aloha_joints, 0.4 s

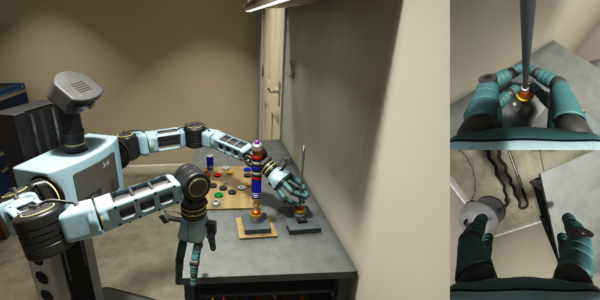R joints 108 36 -96 82 -76 97 136, 529 -173 108, 0 0 -100, 0 100 0, 112, tips 19 -66 131, 19 66 131, -19 66 131, -19 -66 131. L joints 93 46 -97 74 -99 27 -75, 744 234 95, 81 -31 -50, -35 -94 0, 0, tips 19 5 131, 19 -8 130, -19 -14 131, -19 15 131. Torso joints 489. Base. Camera 810 -774 658, -30 88 -36, 95 31 -2
[1.626, 0.806, -1.692, 1.286, -1.736, 0.465, -1.313, 0.00, 0.019, 0.005, 0.131, 0.019, -0.008, 0.130, -0.019, -0.014, 0.131, -0.019, 0.015, 0.131, 1.883, 0.620, -1.672, 1.427, -1.332, 1.686, 2.379, 1.00, 0.019, -0.066, 0.131, 0.019, 0.066, 0.131, -0.019, 0.066, 0.131, -0.019, -0.066, 0.131, 0.489, 0.000, 0.000, 0.000]

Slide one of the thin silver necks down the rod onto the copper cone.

[1.626, 0.805, -1.692, 1.284, -1.736, 0.464, -1.313, 0.26, 0.019, 0.023, 0.131, 0.019, -0.023, 0.131, -0.019, -0.022, 0.131, -0.019, 0.021, 0.131, 1.883, 0.620, -1.672, 1.427, -1.332, 1.686, 2.379, 1.00, 0.019, -0.066, 0.131, 0.019, 0.066, 0.131, -0.019, 0.066, 0.131, -0.019, -0.066, 0.131, 0.489, 0.000, 0.000, 0.000]
